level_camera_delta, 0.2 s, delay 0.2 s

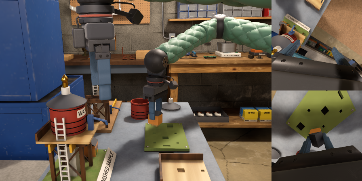R 69 340 909, -1 100 0, -56 -1 -83, 39. L -74 118 486, 0 100 0, 28 0 -96, 110. Base. Camera 416, -1 26 97, 100 2 0

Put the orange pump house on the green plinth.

R535499517499567499462 L500500500 B500500500
